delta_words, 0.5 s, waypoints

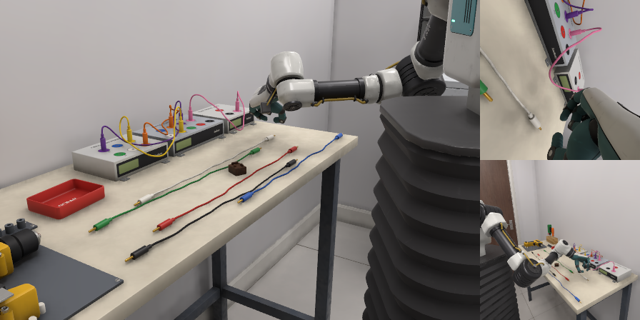R 86 336 1278, 35 79 50, -82 0 58, 10, tips 18 29 106, 18 65 108, 7 43 74, -10 41 66, -22 39 60. Base. Camera 390, 0 33 94, 100 1 0

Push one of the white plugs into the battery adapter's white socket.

R right 2 up 1 tipaway 0 open 1t499500501i500500500m500500500r500500500l500500500 B500500508
